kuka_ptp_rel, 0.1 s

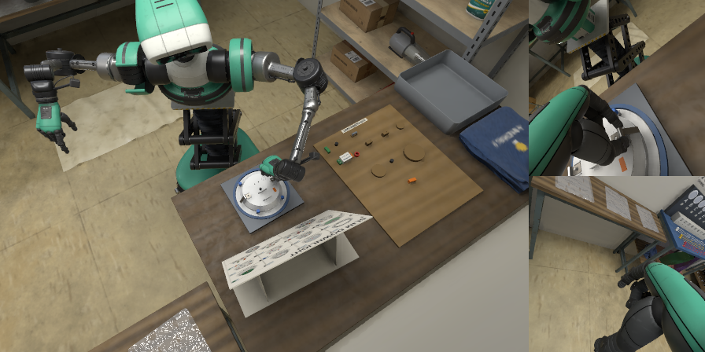R joints 122 105 -69 129 -85 87 -155, 398 -382 1013, 0 0 -100, 100 1 0, 55, tips 15 -1 125, 15 94 125, 6 43 74, -10 40 66, -22 39 60. L joints -40 128 45 81 141 -102 -131, 484 318 874, 1 -1 -100, 86 51 0, 4, tips 15 -33 124, 16 -60 125, 7 -44 65, -10 -43 57, -22 -41 52. Torso joints 133. Base. Camera 1056 301 1870, -50 -2 -87, 1 100 -3

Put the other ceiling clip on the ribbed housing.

R: PTP_REL {A1 -0.02, A2 -0.01, A3 -0.03, A4 -0.05, A5 -0.02, A6 -0.04, A7 -0.03}
R: GRIP(54.5)
L: PTP_REL {A1 -0.45, A2 1.02, A3 -0.09, A4 -0.75, A5 -0.29, A6 -0.68, A7 -0.35}
L: GRIP(0.3)
